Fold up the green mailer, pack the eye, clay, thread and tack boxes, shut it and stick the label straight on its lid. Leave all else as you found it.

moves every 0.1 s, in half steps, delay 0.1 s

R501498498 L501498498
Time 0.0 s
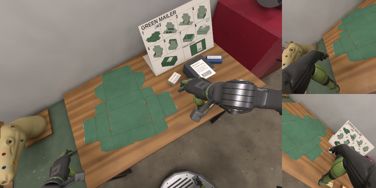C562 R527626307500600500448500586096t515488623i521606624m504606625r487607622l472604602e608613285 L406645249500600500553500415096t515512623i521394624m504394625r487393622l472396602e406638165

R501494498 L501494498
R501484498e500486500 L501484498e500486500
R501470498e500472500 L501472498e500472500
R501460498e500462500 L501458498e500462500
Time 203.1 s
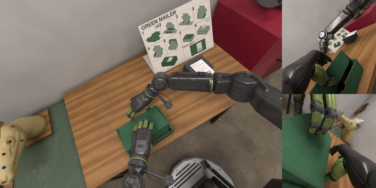C562 R470664308485598492412483456077t514501624i523593625m506593625r490541564l478540558e570613310 L483645281507588548488548413057t517490624i521418625m504418625r487417621l472415609e428587184

Lt495496500
Lt495496500
Lt495496500
Lt495496500
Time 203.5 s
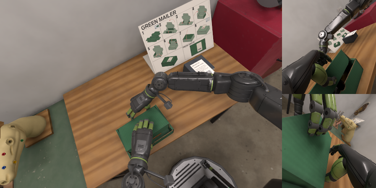C562 R471664308485599492412483456077t514501624i523593625m506593625r490541564l478540558e570613310 L483645280506588548488548413056t516489624i521418625m504418625r487417621l472415609e428587184

hold
hold
Lt495497500
hold
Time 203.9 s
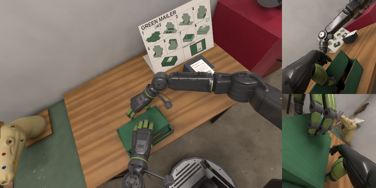C562 R471664308485599492412483456077t514501624i523593625m506593625r490541564l478540558e570613310 L483645281506588548488548413055t515488624i521418625m504418625r487417621l472415609e428587184

L499500502499498502500
L499506502494498501500e500488513
L500512503492496501500e502484524
L502516501488494503500t496498500e504484531
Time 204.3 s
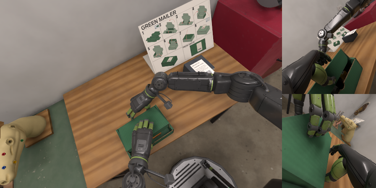C562 R471664308485599492412483456077t514501624i523593625m506593625r490541564l478540558e570613310 L483646280506589545489545412055t514488625i521418625m504418625r487417621l472415609e429586185

L503518500485494503500t497498500
L501520498483496502500
L502520497483496502500t498498499
L504520495483496502500t499499499i500501500
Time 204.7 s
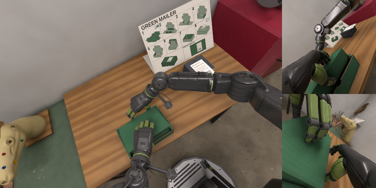C562 R471664308485598492412483456077t514501624i523594625m506593625r490541564l478540558e571613310 L484650280503593536493536407058t513490625i521415625m504417625r487417621l472415609e429583191

L504516495486498502500t501493500i500504501m500502500r500505500l500505500
L504512495488500503500t501490500i499505500m500503500
L502508494490500503500
Lt500489500i500506500
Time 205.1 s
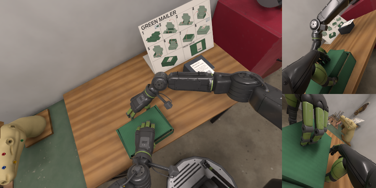C562 R471664308485599492412483456077t514501624i523594625m506593625r490541564l478540558e570613310 L484653279502596527494528404060t516491625i521415625m503416625r487421622l473420609e430580196

Lt499488499m501505500
Lt499487499i500507500
Rm500501500r500499501 Lt499486499
R502494501i500501500l501499501 L499502494494500501500t499490499i500506500m500504499r500499500l500499500
R499490504t501497500i500502500m500502500 L500502487492500501500t498497500i500502500m500501500r500494500l501497500
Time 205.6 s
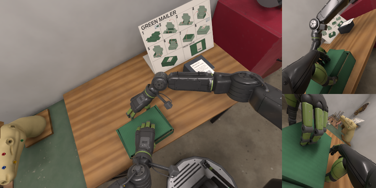C562 R471664308485599492412483456077t514501624i523594625m506594625r490540565l478540558e571613310 L484653279502596527494527404059t517489625i521415625m504415626r487422622l472420609e430580196

R497478508t501496500i500502500m500502500r500500501 L499506482487502500500t497505500i500498500m500497500r500490500l500491500
R498468509502502501500i500502500m500502500l500500501 L497510478484502500500t497508500i500497500m500496500r500491500l500491499
R504458508 L498516480486502502500i500497500m500497500
R511452509500502503500t500503500i500498500m500498500 L503520487487500500500i500498500
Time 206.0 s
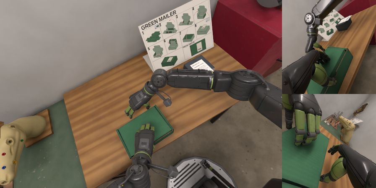C562 R470659310484598492411483457083t515497624i523596625m506596625r490540566l479539559e570611310 L484654275501598519493519402067t515493625i521412625m504410625r487412622l473411609e430577196

R533454516498506506500t500513500i500488500m500488500 L505520491489500501500t500501500
R560460524495510509500i500488500 L505514497i500501500m500503500
R584468535493514512500t500512500i500489500m500488500e601500520 L504506498494500501500i500501500m500504500l499496499
R599476542493518515500t500511500i500488500m500488500e620502512 L504498501m501505501
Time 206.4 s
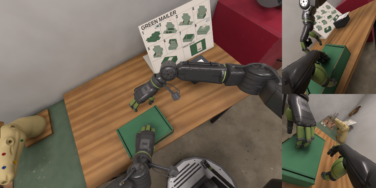C562 R478650314479597492410477462061t515509624i523585625m506585626r490540566l479539560e580609314 L484657274500599515493515401070t515495625i521411625m503408625r487411622l473413610e431576199

R578482533496514512500t500511500i500488500m500488500 L504496501e497510495
R536492513t500509500i500493500m500495500 Lm501505501e492536481
Rt500502500i500495500m500495500e500502500 Lm500503500e493552474
Rt500503500 Le494556472
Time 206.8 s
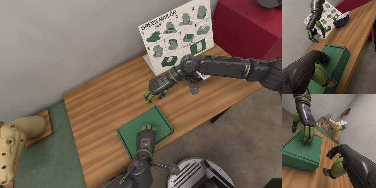C562 R491647320471595491409470470037t515521624i523573625m506574626r490540566l479539560e598609316 L485656274500599513493513401068t515495625i521412625m504412625r487411622l473409609e431579197

R498498496500500500500t500503499i500497499m500497499 Le497558472
Rt500501500i500499500m500499500 Lm500502500e501558476
Rt501506499i500497499m500497499r500500499l500500499 Le504560475
Rt501514497i500493499m500493498r500500497l500500497 L501500498e506558477
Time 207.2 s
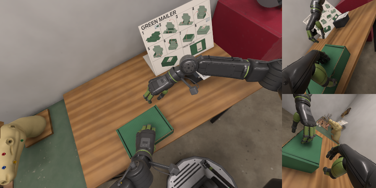C562 R491647320472595491409470470032t515523624i523570625m506570625r490540566l479539560e598609316 L484656274500599512493512401068t515495625i521412625m504413625r487411622l473409609e430591192

Rt500500501i500501500m500501500r499500500l501500500 Lm500501500e509556479
Rr500500501l500500501 Le510554480
L501498498e513558480
Rt500497500 Lm500500501e518560481
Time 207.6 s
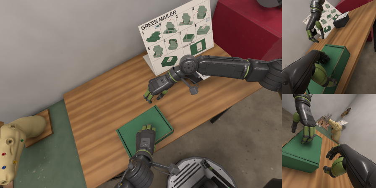C562 R491647320472595491409470470029t515525625i523569625m506570625r490540566l479539559e598609316 L484656274501599512493512401068t515495625i521412625m504413625r487411622l473409609e432603187

Le521558483
Le524558483
R522496507499504504500 L500490503t500491500i500510500m500511500r500511500l500511500e521544493
R565492528497512510500 L501472508500500500500t500490500i500512500m500512500r500512500l500512500e508514509
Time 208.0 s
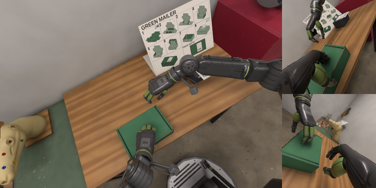C562 R491647320471595491409470470032t515524624i523570625m506571625r490540566l478539559e598609316 L484656274501599512493512401067t515495625i521412625m504413626r487412622l473410609e436616183

R599490542496520515500 L502454514t500490500i500511500m500513500r500512500l500511500
R610490541496524518500 L499448517500504500500t500491500i500511500m500506500r500510500
R607494533501530521500 L490454515499510502500t500490500i500505500m500506500r500505500l500505500
R598498524506538522500 L477466513499516502500t500500499m500502500r500504500l500505500
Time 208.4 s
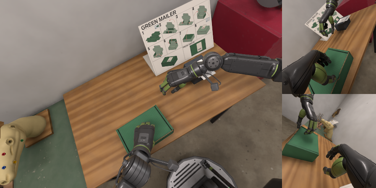C562 R511645328459591495410459485032t515524624i523570625m506571625r490540566l478539559e619610312 L484647277501599512491512401039t515482625i521428626m504427626r487427622l473424609e436616186

R593504514509544525500e616466449 L467478510497522500500t501493498i500506499m500505499
R589508509512548527500 L458488508497528500500t500497500i500503500m500501500
R588510505512552527500 L454492507497532500500t501489499i500505499m500503499
R589508503513554528500e564442461 L452494506497532500500t499499501i500499500m500499500
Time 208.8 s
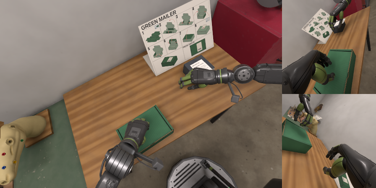C562 R531646332445581518419443511032t515524624i523570625m506571625r490540566l478539559e644603301 L476643280502600510473510404029t515476624i521432625m504431625r487430622l473428609e434609186

R588508505513556528500 L454494507497532500500
R586508507513556528500 L454494507499532502500
R585512505515554527500 L457494507499532502500t500502500
R585510505516554528500 L457492507497532500500
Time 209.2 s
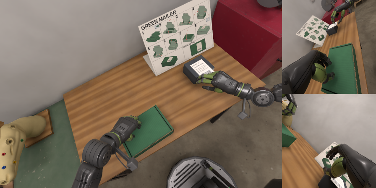C562 R550647335443566549442425533032t515524624i523570625m506571625r490540566l478539559e654593294 L466642282503600507451508413029t515475625i521431625m504431625r487430622l473428609e432605186

R579512509515552527500 L459492506497530500500
R564518512512546524500 L464494504499526502500
R545526517509536517500 L472496503499522502500
R520534523507524511500 L482496501499514502500
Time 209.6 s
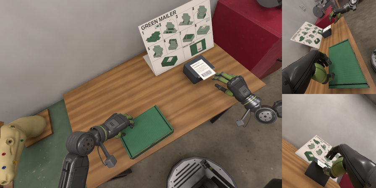C562 R567650338454550573471414541032t515524624i523570625m506571625r490540566l478539559e655598292 L458641283504600505434506425030t515476624i521431625m504431625r487430622l473428609e433604191

R502536527503514505500 L490496500
R492530524 L496498499
R490520515
hold
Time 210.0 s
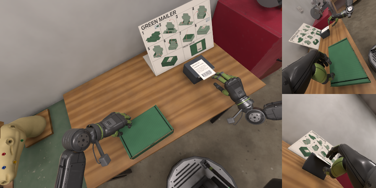C562 R567657343459547578477412542032t515524624i523570625m506571625r490540566l478539559e652608291 L456641284504600504431505428030t515476624i521431625m504431625r487430622l473428609e433604193

hold
hold
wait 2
L500498497500502500500
R498498496 L498498496
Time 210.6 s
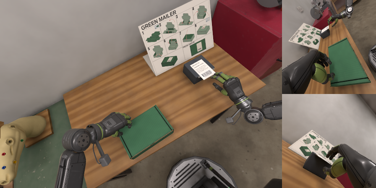C562 R567658344459547578477412542032t515524624i523570625m506571625r490540566l478539559e651609291 L456641284504600504431505428030t515476624i521431625m504431625r487430622l473428609e433604193

R499496494
hold
hold
hold
R495498503
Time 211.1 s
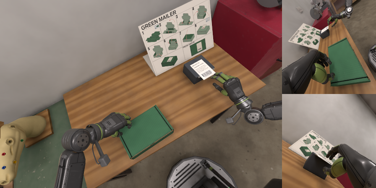C562 R567658343459547578477412542032t515524624i523570625m506571625r490540566l478539559e651609291 L456641284504600504430505429030t515476624i521431625m504431625r487430622l473428609e433604193

R490498510t500505500i500496500m500495500
R485496519
R485496526i500496500
R483496528t500504499i500499500
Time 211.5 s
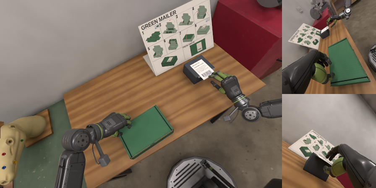C562 R565658347459547578477412541024t515528624i523567625m506566625r490540566l478539559e650611292 L456641284504600504430505429030t515476624i521431625m504431625r487430622l473428609e433604193

R485498526t500499500i500501500
R488498521t500503499i500499500m500498499
R490496515t501507498i500497499m500496499r500500497l501501498
R495496506t501510498i500495499m500495499
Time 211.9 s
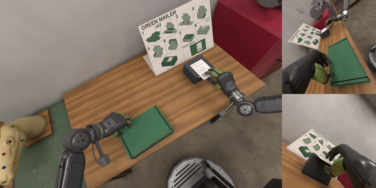C562 R562658353459547578477412542020t515530624i523566625m506565625r490540566l478539559e648613293 L456641284504600504430505429030t515476624i521431625m504431625r487430622l473428609e433604193

Rt500497501i500500501m500502501r500500501l500500501
Rt499493502r500500502l500500501
R500498497t499499502i500497501m500497501l500499502
Ri500494500m500496501
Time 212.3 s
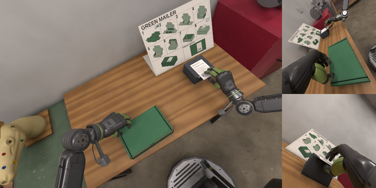C562 R561657353459547578477412542019t515530624i523565626m506565625r490540566l479539559e647613293 L456641284504600504430505429030t515476624i521431625m504431625r487430622l473428609e433604193

Rt500505500i500494500m500495500
Rt500506500i500494500m500494500
Rt500505500i500494500m500494500
Rt500505500i500493500m500494500
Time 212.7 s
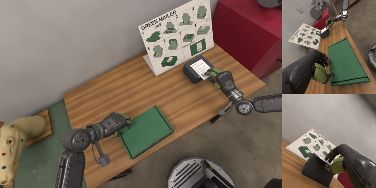C562 R561658353459547578477412542005t515537625i524557626m506557626r490540566l479539560e647613293 L456641284504600504430505429030t515476624i521431625m504431625r487430622l473428609e433604193

Rt500505499i500494499m500494499
Ri499497498m500498498l500500499
Rt501508497i499496497m500497497r500500499l500501498
Rt501511496i498493497m500495497r500500497l501500497
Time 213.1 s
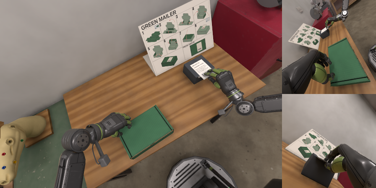C562 R561657353459547578478412541000t515539625i524554626m506554626r490540566l478539559e647613293 L456641283504600504430505429030t515476624i521431625m504431625r487430622l473428609e433604193

R501496498l501501497
R501490496r500500497
R501480496r500500497l501500498
R502470494r500500497l500500498
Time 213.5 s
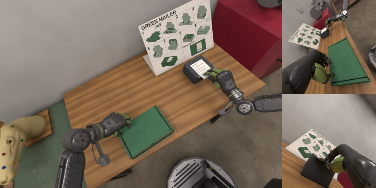C562 R561656353459547578477412542000t515541624i524553626m507554625r490540562l479540556e647612293 L456641284504600504430505429030t515476624i521431625m504431625r487430622l473428609e433604193

R505460491t501509497m499495498r500500497l500500498 L500498497
R505450491r500500497l500500498
R505442491l500501498
R503434490r500501498l500501498
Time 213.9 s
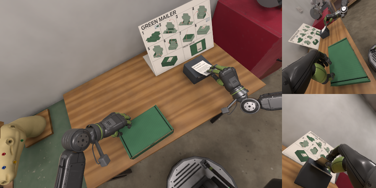C562 R562648352459547578477412542000t515541624i523552625m506553625r491540559l479540553e650607293 L456641284504600504430505429030t515476624i521431625m504431625r487430622l473428609e433604193

R496434482502500501500
R484440472
R464456459500498500500r499501499l500501499
R444474446500498500500
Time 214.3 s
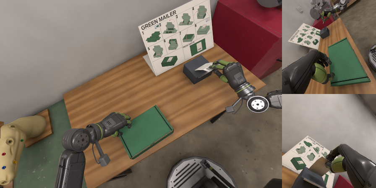C562 R560635348459547578478412541000t515541624i523552625m506553625r491541557l479541552e653600294 L456641284504600504430505429030t515476624i521431625m504431625r487430622l473428609e433604193

R428488436e462562513
R419496432502498501500r500502499 L500496497
R414498428500496500500 L500496497500498500500
R414500425
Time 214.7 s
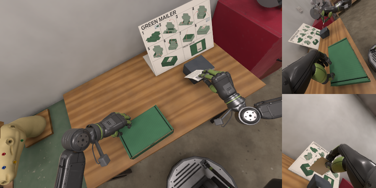C562 R544633334458547578477412541000t515541624i523552625m506553625r490542556l478542551e645612296 L455641284504600504430505429030t515476624i521431625m504431625r487430622l473428609e433604193

R415500426500498500500
R415498426 L500498497
R414498428502496501500
R416500429e401562484 L500498497
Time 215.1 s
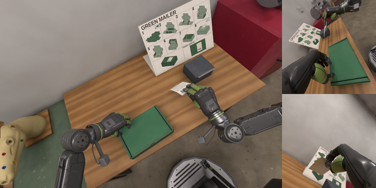C562 R525633318457547577477412541000t515541624i523552625m506553625r490543556l478542551e628631294 L455641283504600504431505428030t515476624i521431625m504431625r487430622l473428609e433604193

R417500427
R417500427500498500500
R417500427
R417498427500496500500e398532461 L501496498
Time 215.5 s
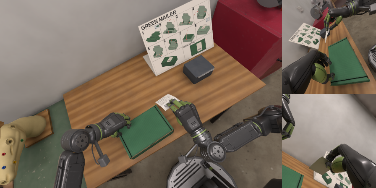C562 R506634303456547576476412540000t515541624i523552625m506553625r490543556l478542551e605645288 L455641283504600504431505428030t515476624i521431625m504431625r487430622l473428609e433604193

R419498429e401522461
R422500434e409514457 L501496498
R432500441500498500500e424508458
R449498455e443504468
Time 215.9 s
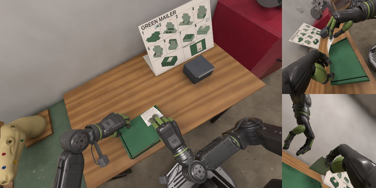C562 R488634288455547576476412540000t515541624i523552625m506553625r490543556l478542551e584650279 L455641283504600504431505428030t515476624i521431625m504431625r487430622l473428609e433604193

R469498471
R490498487
hold
L503498500
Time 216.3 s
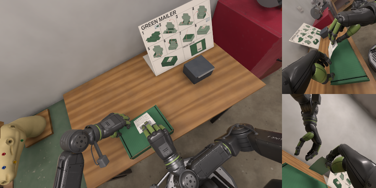C562 R482634283455547576476412540000t515541624i523552625m506553625r490543556l478542551e575651274 L455641283504600504431505428030t515476624i521431625m504431625r487430622l473428609e433604192

hold
hold
hold
R504498501 L506498499
R506498502
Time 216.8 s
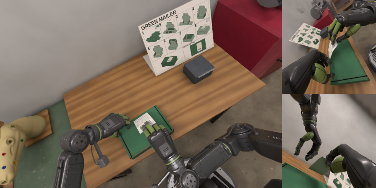C562 R482634283454547576475412540000t515541624i523552625m506553625r490543556l478542551e576651274 L455641283504600504431505428030t515476624i521431625m504431625r487430622l473428609e433604192

hold
L503496500
hold
R503500500
R502510501499500502500 L502498501
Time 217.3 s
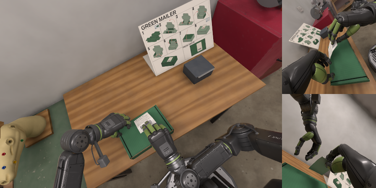C562 R482634283454547576475412540000t515541624i523552625m506553625r490543556l478542551e576651274 L455641283504600504431505428030t515476624i521431625m504431625r487430622l473428609e433604192

R500520500499502502500
R500528500499504502500 L508500503
R501532498496504502500 L512500507
R504532495494502501500 L523498513
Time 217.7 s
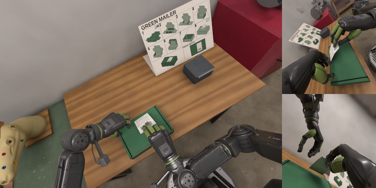C562 R482639284455547576477412541000t515541624i523552625m506553625r490543556l478542551e576652273 L456641284504600504431505428030t515476624i521431625m504431625r487430622l473428609e433604193

R506528492492500497500 L532498520
R509528489491500495500 L542500528e506496528
R511526489489500494500 L546502529
R510526487489500494500 L547510527
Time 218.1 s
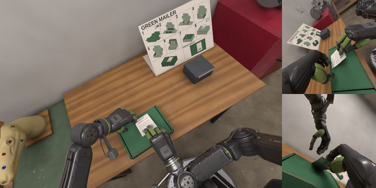C562 R483646282457553573476415547000t515541624i523552625m506553625r490543556l478542551e578653270 L462641289504600504431505428030t515476624i521431625m504431625r487430622l473428609e434604197

R509528489492500494500e503504492 L547518527
R507524491495500496500e502502497 L543528523
R507518495497500498500 L532536517
R504510495 L521542512
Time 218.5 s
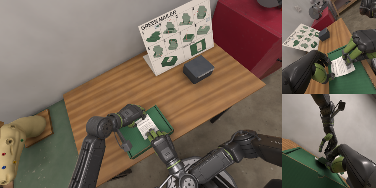C562 R484652280459558570472418551000t515541624i523552625m506553625r490543556l478542551e579654268 L471646294504600503431505428030t515476624i521431625m504431625r487430622l473428609e437606204

R502504497 L513542505
L507536501
Rt501507498i499496499m500496498 L503526500
R503496500t500502499i500499499m500499499 L501520498
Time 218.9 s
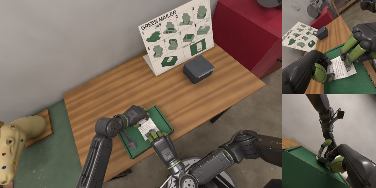C562 R485653279459558570472419551000t515541624i523552625m506553625r490543556l478542551e579654267 L474654296504600504431505428030t515476624i521431625m504431625r487430622l473428609e439610205

R503496500t500499500i500501500m500501500 L504520498
R502494501t500497500i500503500m500503500 Lt499499500
R502494501t500495500i500505500m500505500 L501520498
R502494501t500486500i500513500m500512500r500498504l500498504
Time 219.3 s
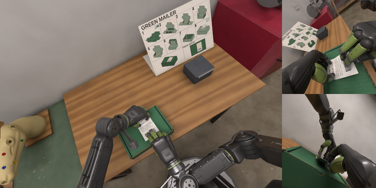C562 R485653279459558570472419551001t515539624i523554625m506555625r490543556l478542551e579654267 L474654296503600504431505428031t516477624i521431625m504431625r487430622l473428609e439610206

R503494500t500485500i500511500r500499504l500499503
Rt499487499r500498507l501498506
R504494495t499491499r500499504 Lt499495500i500502500m500501500
R506492492r500500503l501499504 Lt499491498i500504499m500503499
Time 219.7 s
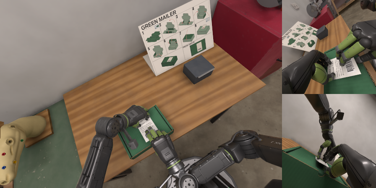C562 R484652280459558570472419551026t516525624i523566625m506566625r490541562l479539556e579654268 L473654296503600503431504428031t517476624i521431625m504431625r487430622l473428609e439610206

R511492486r500500502 Lt499489498i500505499
R516492477t498498500r500500502 Lt498501501i500498501m500499501
R522492469t498499501r500500502l500500501 Lt496505502i500496501m500497501
R525492461r500500502 L502516497t495508503
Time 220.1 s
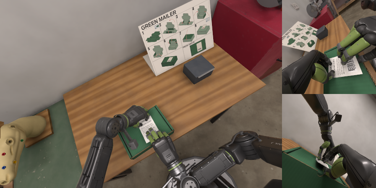C562 R486652277459558570472419551028t516523624i523566625m506566625r490541565l479539559e580655267 L474655296504600503431505428021t520469623i521434625m504433625r487430622l473428609e439610206

R524492463t499503501 Lt493509502i500498500m500497500
R518498474t500505500 Lt493510502m500499500
R511498483 Lt493511502
R506498492t500503500e498500499 Lt493512502m500501500
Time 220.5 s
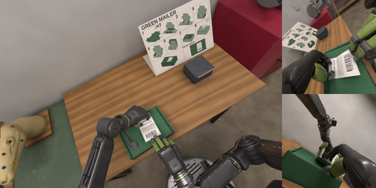C562 R491650270459558570472419551026t515525625i523566625m506566625r490541566l479539559e582656263 L474655296504600504431505428025t517471624i521431625m504430625r487430622l473428609e440611206

Re498498503 Lt493512502
Rt500501500 Lt493513501
Lt492514501
Lt492514501
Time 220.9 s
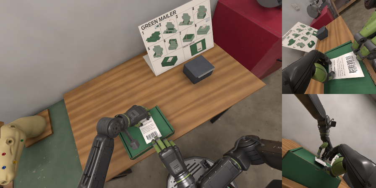C562 R491650269459558570472419551024t515527624i523566625m506566625r490541566l479539559e582656263 L475654296504600504431505428026t517472624i521431625m504431625r487430622l473428609e440611206

R499500502 Lt492515501
R496500502 Lt492515501
R496502502 Lt491516501
hold
